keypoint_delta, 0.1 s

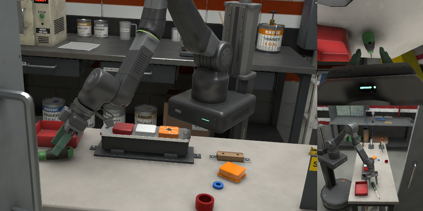R -273 504 957, -57 81 -15, 26 0 -97, 56. Base. Camera 546, 2 36 93, 100 -5 0

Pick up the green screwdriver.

R497513500501501502501502502 B500500500
